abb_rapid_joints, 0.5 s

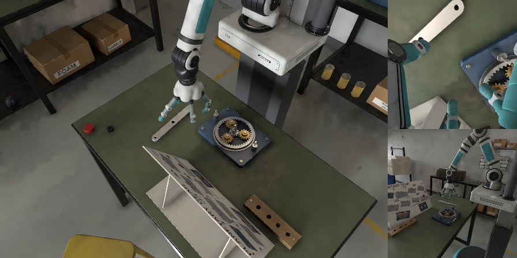R joints -5 22 131 1 27 -90, 446 35 980, -1 1 -100, -6 100 1, 96, tips 0 -61 147, 112 -36 129, 31 43 147, -31 43 147, -113 -36 129. Torso joints 795. Base. Camera 901 598 1839, -38 -45 -81, -74 67 -3
MoveAbsJ [-4.6,22.1,130.8,1.4,27.4,-90.4], vmax, fine, tool0;
g_MoveTo 95.9;
Set_thumb [0.0,-61.5,147.0];
Set_index [112.5,-36.3,129.0];
Set_middle [30.9,43.2,146.7];
Set_ring [-31.2,43.1,146.6];
Set_little [-112.7,-36.4,128.9];
Set_torso [795.2];
Set_base [0.0,0.0,0.0];

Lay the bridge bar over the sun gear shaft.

MoveAbsJ [3.9,33.4,123.2,0.6,23.2,-100.2], vmax, fine, tool0;
g_MoveTo 63.6;
Set_thumb [0.0,-43.3,147.1];
Set_index [112.5,-36.2,128.9];
Set_middle [21.9,30.5,146.8];
Set_ring [-22.1,30.4,146.6];
Set_little [-112.7,-36.4,128.8];
